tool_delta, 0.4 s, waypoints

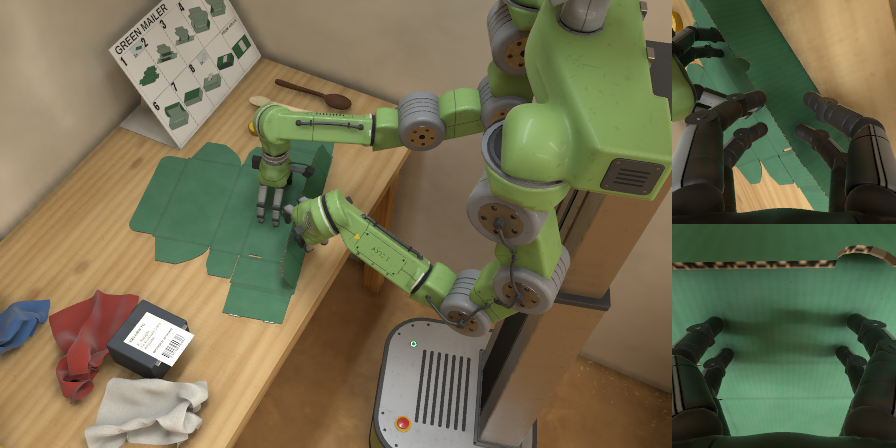R -116 1276 1066, -4 100 1, -19 0 -98, 116, tips 19 -65 146, 18 67 146, -18 63 147, -18 -64 147. L -50 1219 941, -26 82 51, 49 57 -66, 34, tips 18 25 147, 18 -25 147, -18 -25 147, -18 19 145. Base. Camera 2113, 2 79 61, 100 -2 0

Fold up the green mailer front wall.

R504499515500500499485t500502501i500497501m500500500r500501500 L477495519500500501500i500500500m500500500r500498500 B500500500
